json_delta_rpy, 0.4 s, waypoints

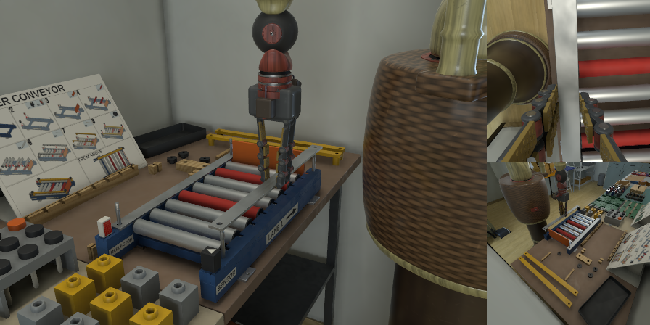R 304 218 138, 0 0 -100, 93 38 0, 27. Base. Camera -318 766 487, 74 -56 -36, -61 -79 -2

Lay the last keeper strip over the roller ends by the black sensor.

{"arm": {"position": {"x": -3.0, "y": 2.1, "z": -2.5}, "rotation": {"roll": 0.0, "pitch": 0.1, "yaw": 1.0}, "grip": 0.00}, "base": {"forward": 0.0, "left": 0.1, "turn_left": 0.0}}
